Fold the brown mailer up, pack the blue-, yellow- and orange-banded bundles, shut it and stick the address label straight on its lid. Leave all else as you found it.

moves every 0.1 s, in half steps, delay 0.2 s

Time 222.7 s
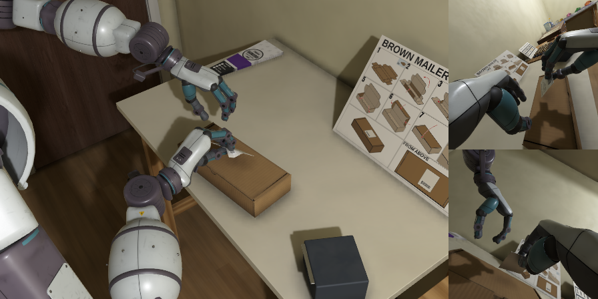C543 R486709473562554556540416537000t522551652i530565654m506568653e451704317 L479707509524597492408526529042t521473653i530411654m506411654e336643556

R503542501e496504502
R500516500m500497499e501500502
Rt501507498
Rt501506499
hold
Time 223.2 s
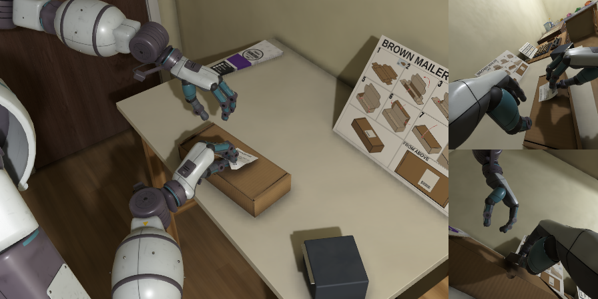C543 R487719474562554556540416537000t521551652i530565654m506568653e449705318 L479707509524597492408526529042t521473653i530411654m506411654e336643556

Rt501506498
L502500499
R501500502500504500500 L505502496502500504500
R502500504500508500500 L508504489503498507500
R503500505500508500500 L512506488503498510500
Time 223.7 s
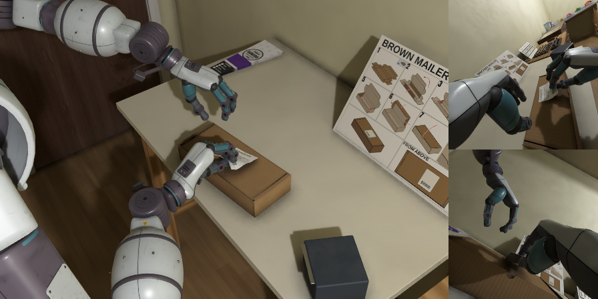C543 R487719474562555556540416537000t521550652i530565654m505568653e449705318 L479707509524597492408525529042t521473653i530411654m506411654e336643556

R503500505500508500500 L512506488503498510500
R503500505500510500500 L512506488503498512500
R501500506500510500500 L512504488505498511500
R501500506500508500500 L512504488505498511500
R501500506500508500500 L510504489503498510500
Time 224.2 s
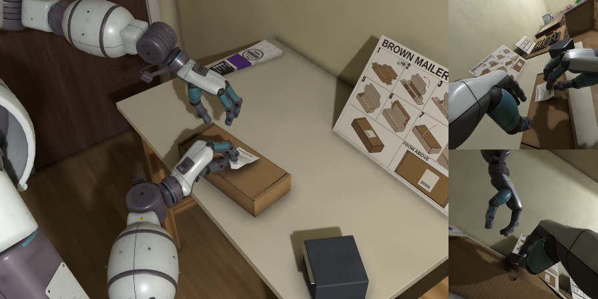C543 R488719475566555551543416533000t521550652i530565654m505568653e446708322 L481709506516599495405516528042t521473653i530411654m506411654e343644556

L507504492501498506500
hold
L500500500
hold
hold
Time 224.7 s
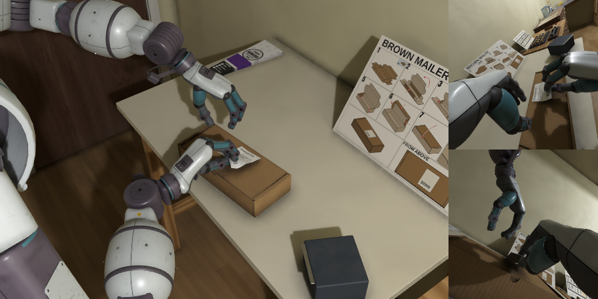C543 R488719476568555548545416531000t521550652i530565654m505568653e443710325 L483710504510599497404511527042t521473653i530411654m506411654e348644555

L515502480507498510500
R500500500500502500500 L529502459514496520500
L538502446518496524500
R502500499 L537506451518496523500e600494481
R500500500 L529508459514496520500
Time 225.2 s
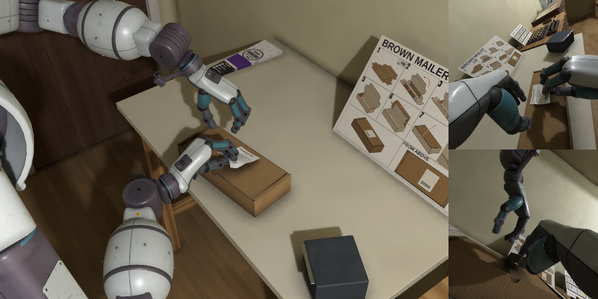C543 R487719476569555548545416531000t521550652i530565654m505568653e442710325 L486710500502600503403501526042t521473653i530411654m506411654e356645554

L522508467512496516500
L515510475511498513500
L511512481508498507500
L508516489504500505500
L504522494
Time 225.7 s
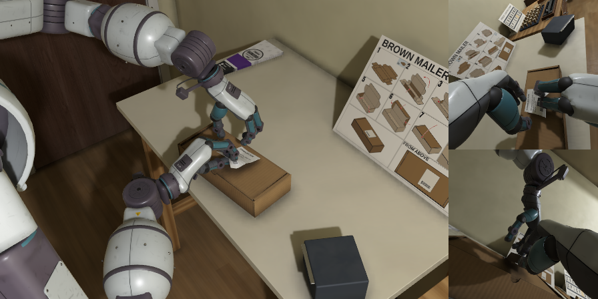C543 R487719476569555548545416531000t521550652i530565654m505568653e442710325 L492712491487598513404484522042t521473653i530411654m506411654e376645549

L500530500
Rt500507498 L498534501
R501502502 L498532501
R502502504 L500526500
R504502503 L502520499
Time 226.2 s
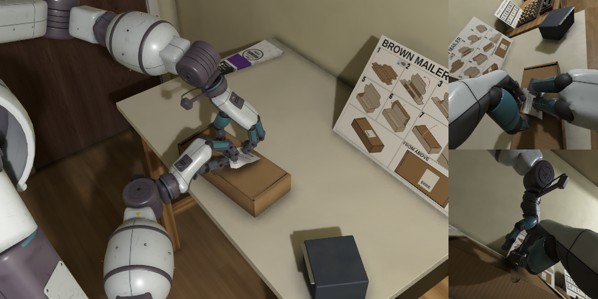C543 R488719476569555548545416531000t521550652i530565654m505568653e442710325 L492719490485598514404482522042t521473653i530411654m506411654e379647547

L500520500
R501504502
Li501497501
Rt501509497i500492497 Li501496502
R504500503t501510497i500491497m501497499 Li501495502
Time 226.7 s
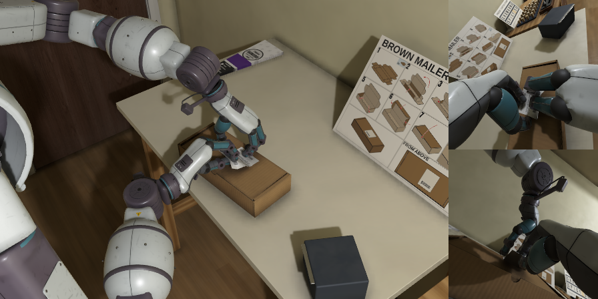C543 R488719476569555548545416531000t521550652i530566654m506567653e442710326 L493722490487598514404484522040t521473653i529414653m506411654e378650546

Rt501512496i500490496m501496498
Rt500506498i500495498m500498499 L496518502i501494502
R504498503t499500500i499500500m499500500 L498522501i501493502
R504496505t500499500i499501500m499501500 L496524502i501492502
R504494505t500499500 Li501491502
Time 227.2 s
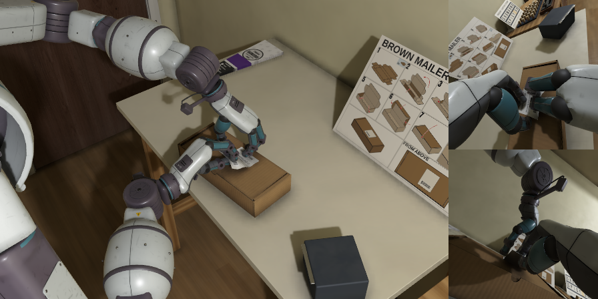C543 R488719476569555548545416531000t521550652i530566654m506567653e442710326 L493721490487598514404485522040t521473653i530415654m506411654e378650546

R504494503t500498500i500501500m500502500 Li501489502
R504494503i500502500m500502500 Li501488502
Rt500495500i500504500m500505500
Rm500503500 Li502487502
Rt501496500 Li502486502
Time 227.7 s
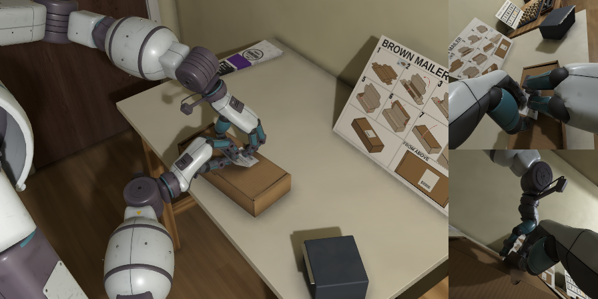C543 R488718476569555548545416531001t520547653i529568654m505569653e442710326 L493722490488598513404485522039t521473653i530415654m506411654e377650546

R503498501 Li502485502
Rt501499499
Rt501500499 Li501484502
Rt501501499
Rt501502500 Li501483502
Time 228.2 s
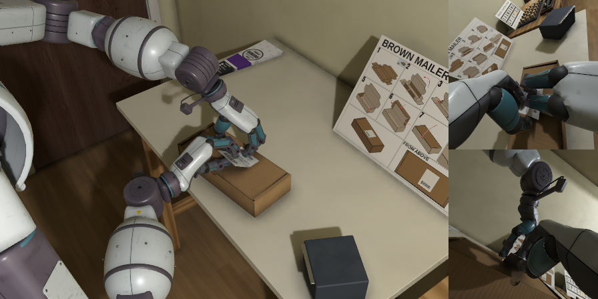C543 R488718476569555548545416531010t520542652i529571654m505572653e443710326 L493722490488598513404485522040t521473653i530414654m506411654e377650546

R500498500t501503500 Li502482502
hold
R497498499t501504500 Li502481502
R496498495
R493498495t500504499 Li501480502
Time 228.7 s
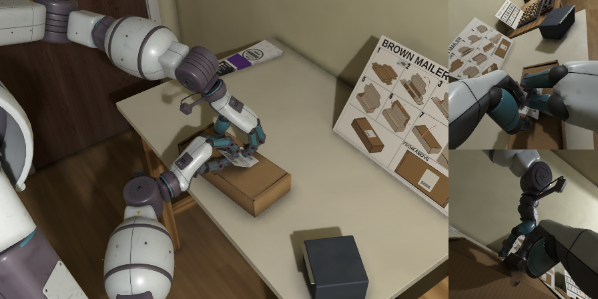C543 R488718476569554548545416531009t521543653i529571654m505572653e442710326 L493722490488598513404485522040t521473653i530414654m506411654e377650546

R492496493
R489494490t500505498 Li501479502
R487494486t500506498
R480492481e497496484 L498524501i501479502
R474492477t500507498e492496479
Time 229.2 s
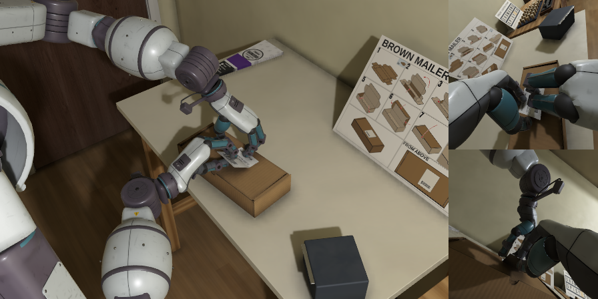C543 R486717475569554548545416531009t521542653i529571654m505572653e442710325 L493721490488598513404485522041t521473653i530412654m506411654e377650546

R466490472t500507497e487496473
R464490471500500500500t500508497e484496472 Li500485501
R479496479 Li499489501
Rt499501500 Li500492501
R506504504t499499500 Li500494501
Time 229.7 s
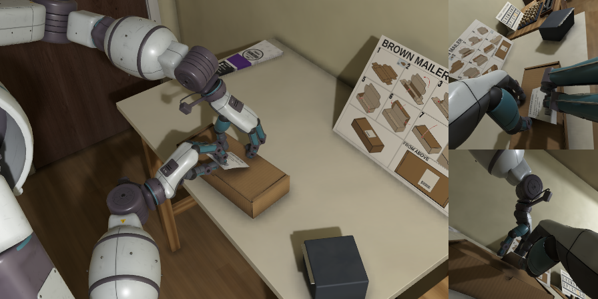C543 R479715468569554548545416531002t521549651i529571654m505572653e440709319 L493721490489599513404486523046t521473653i530403655m506411654e377650546

Rt499498501 Li500496500
Rt500497501 Li500496500
Rt500497501 Li500497500
Rt500497501 Li500499501
R504502505 Li500500501
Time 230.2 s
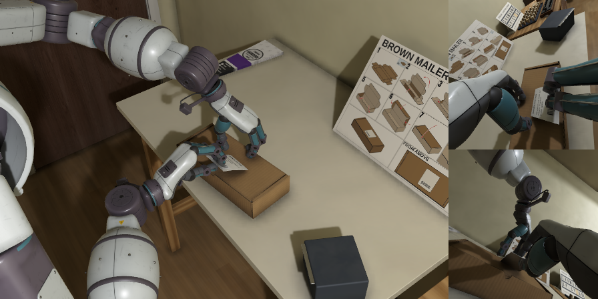C543 R479716468569554548545416531004t520547651i529571654m505572653e439709318 L493721489489599513404487523045t521473653i530404655m506411654e377650546

Rt500498501 Li500501501
Li500502500
Rt501499501 Li500503500
Li500504500
Rt501500500 Li500505500
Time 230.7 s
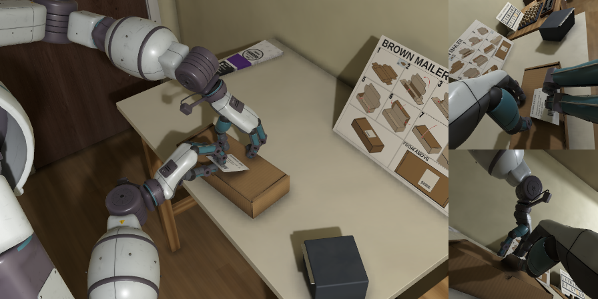C543 R480716469569554548545416531007t520544653i529571654m505572653e439709319 L494721489489599513403487523044t521473653i530405655m506411654e377650546

Li500505500
Rt501499500i501498500m501500501 L492520506t500498500i500504500m500502500
Ri501495500m501498501 L495504503t500494500i500507500m500505500e515488499
R501500502m500497501 L500488500t500491500i500511500e518480500
R501498502i500495500m500496501 L502474499t500496500i500513499m500505500e518478500
